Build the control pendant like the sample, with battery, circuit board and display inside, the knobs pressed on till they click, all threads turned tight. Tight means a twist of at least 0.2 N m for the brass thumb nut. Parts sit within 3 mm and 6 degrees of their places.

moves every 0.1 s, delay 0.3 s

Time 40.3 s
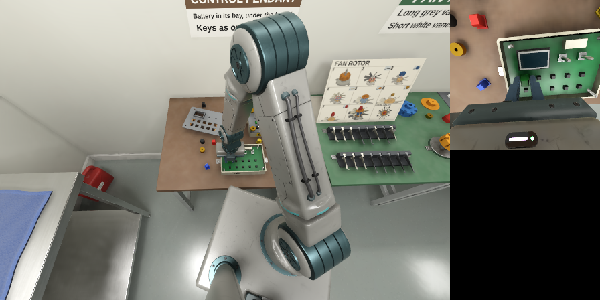C562 R508689338499600501600501503020e520546316

R501476504
R505471516500501500500
R508474531500503500500
R510484544499503500500
R511494550500503500500
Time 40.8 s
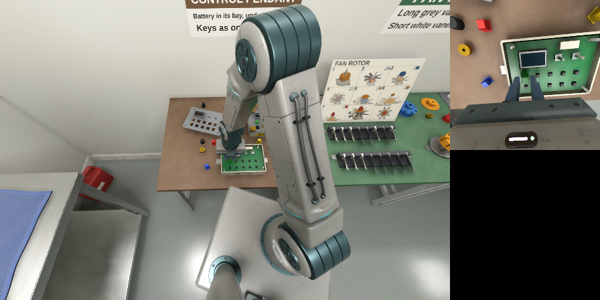C562 R509681341499600501600501503020e524541312

R513500552500503500500
R513501553500503500500
R512500552500503500500
R512500552500503500500
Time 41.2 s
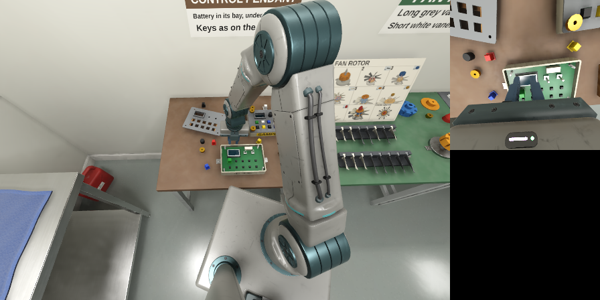C562 R514677361499600500600501498020e530544317

R512500552501503500500
R513500552501503500500
R512500552501503500500
R512500552500503500500
